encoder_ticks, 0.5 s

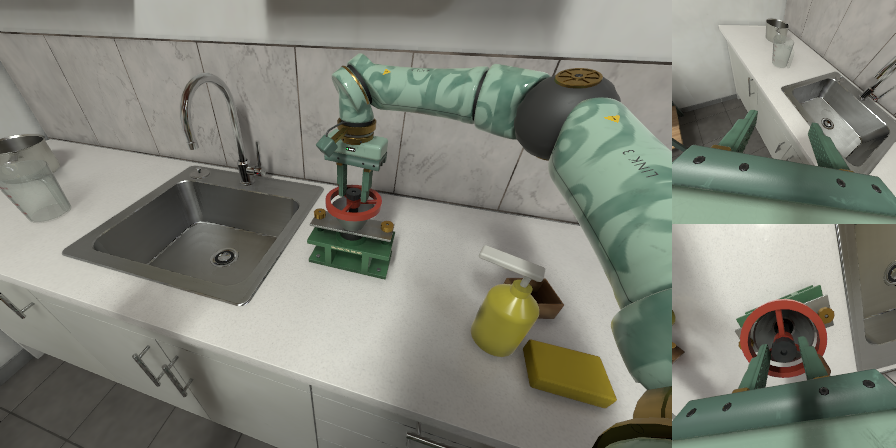R joints 112 39 -110 67 -108 104 -133, 587 -318 1070, 1 -1 -100, 80 60 0, 39. L joints 52 46 -24 129 67 -116 -96, 545 286 1170, 86 7 -50, 9 -100 1, 72. Torso joints 350. Base. Head -28 38. Camera 138 -40 1399, 70 -36 -62, -46 -89 0
3322,2488,801,2810,818,3226,531,39,2636,2566,1769,3520,2812,728,957,72,350,0,0,2048,1734,2481

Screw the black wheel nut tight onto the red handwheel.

3321,2489,803,2811,820,3224,520,21,2636,2566,1770,3520,2812,728,957,72,350,0,0,2048,1734,2481
